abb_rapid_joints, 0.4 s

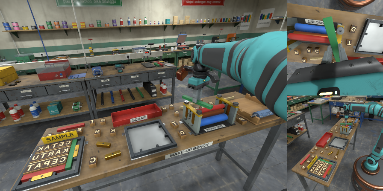R joints 33 -8 104 0 84 -43, 492 -279 181, 0 0 -100, -18 98 0, 21. Camera 71 209 498, 82 -37 -43, -43 -90 -5
MoveAbsJ [32.9,-8.1,103.7,-0.2,84.3,-43.1], vmax, fine, tool0;
g_MoveTo 21.1;

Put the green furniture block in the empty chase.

MoveAbsJ [21.1,-10.9,110.2,0.4,80.8,-17.1], vmax, fine, tool0;
g_MoveTo 12.8;
